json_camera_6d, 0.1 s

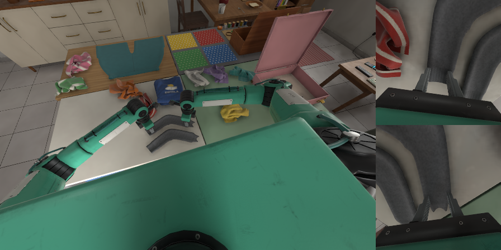R -2 -23 777, 0 46 89, 22 -86 45, 40. L -227 22 753, 1 46 89, 65 67 -36, 37. Base. Head -18 62. Camera 1497, 0 -47 -88
{"right": {"position": [-0.002, -0.023, 0.777], "rotation": [-0.976, -0.192, 0.103, 0.218, -0.864, 0.453], "gripper": 0.040}, "left": {"position": [-0.227, 0.022, 0.753], "rotation": [0.763, -0.574, 0.296, 0.646, 0.675, -0.357], "gripper": 0.037}, "base": [0.000, 0.000, 0.000], "head": [-0.310, 1.081]}

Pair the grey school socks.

{"right": {"position": [-0.002, -0.022, 0.779], "rotation": [-0.976, -0.192, 0.103, 0.218, -0.864, 0.453], "gripper": 0.040}, "left": {"position": [-0.227, 0.023, 0.756], "rotation": [0.763, -0.574, 0.296, 0.646, 0.675, -0.357], "gripper": 0.037}, "base": [0.000, 0.000, 0.000], "head": [-0.310, 1.081]}
